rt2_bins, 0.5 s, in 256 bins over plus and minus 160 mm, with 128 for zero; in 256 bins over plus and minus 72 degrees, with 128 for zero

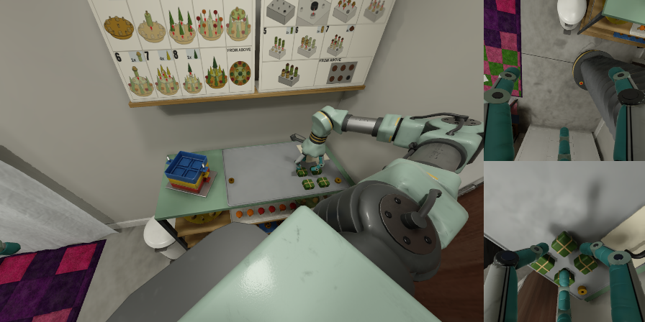R 272 -578 76, 0 0 -100, -26 -97 0, 56, tips 0 -36 147, 31 18 146, -31 18 147. L 369 287 336, 0 0 -100, 19 -98 0, 142, tips 0 82 147, 71 -41 147, -71 -41 147. Base. Head -39 48. Camera 85 -51 634, 52 -42 -74, -63 -78 0

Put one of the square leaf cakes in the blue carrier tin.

0 127 128 106 128 128 128 155 128 128 128 128 128 128 128 128 128 128 128 128 128 128 128 0 128 128 128 128 128 128 128 128 128 128 128 128 128 128
